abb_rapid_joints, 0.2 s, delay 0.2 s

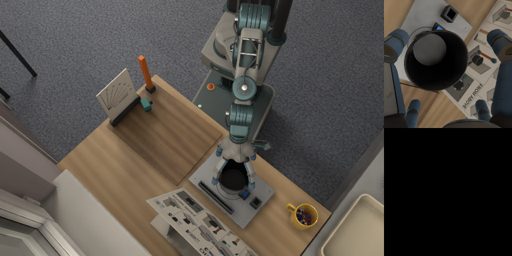R joints -45 27 8 107 -2 45 45, 593 254 218, 32 12 -94, 86 -45 23, 157, tips 0 -88 158, 87 0 158, 0 88 157, -87 0 157. Torso joints 588. Base. Camera 967 345 1405, -34 -23 -91, -46 89 -5
MoveAbsJ [-44.6,27.4,8.3,107.1,-1.9,44.6,44.8], vmax, fine, tool0;
g_MoveTo 156.8;
Set_thumb [0.0,-87.8,157.5];
Set_index [87.4,0.0,157.6];
Set_middle [0.0,87.9,157.1];
Set_ring [-87.3,0.0,157.3];
Set_torso [588.1];
Set_base [0.0,0.0,0.0];

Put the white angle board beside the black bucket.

MoveAbsJ [-45.7,29.8,7.2,105.8,-2.0,47.1,44.8], vmax, fine, tool0;
g_MoveTo 139.9;
Set_thumb [0.0,-75.9,157.5];
Set_index [75.4,0.0,157.6];
Set_middle [0.0,74.9,157.1];
Set_ring [-75.3,0.0,157.3];
Set_torso [586.9];
Set_base [0.2,0.0,0.0];
